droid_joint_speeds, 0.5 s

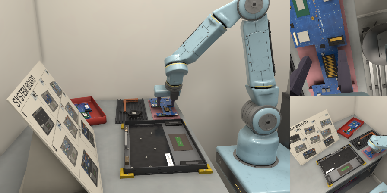R joints 3 5 -12 133 -50 49 -88, 369 -165 898, 0 -44 -90, -100 2 0, 49. Torso joints 373. Camera 575 886 1257, -8 -95 -29, -100 9 -2

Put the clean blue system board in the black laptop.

[0.00, 0.06, 0.00, 0.02, -0.02, -0.08, 0.09, 0.32, 0.000]
